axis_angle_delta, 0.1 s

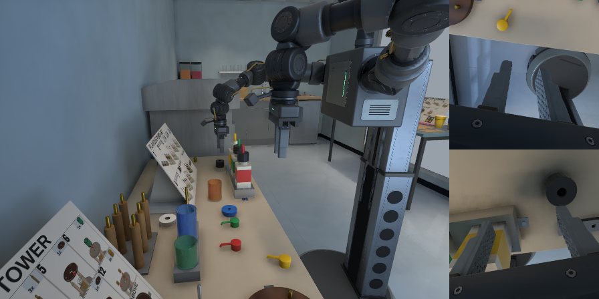R 631 -153 126, 0 0 -100, 26 -97 0, 70. L 424 456 302, 0 0 -100, 10 -100 0, 28. Base. Camera 525 1055 486, 7 -95 -29, -100 -7 -1

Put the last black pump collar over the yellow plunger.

right position: 0.5 -4.0 -3.4; rotation: -0.34 -0.92 -0.21 0.3
left position: 0.0 0.0 0.0
base: 0.0 0.0 0.0
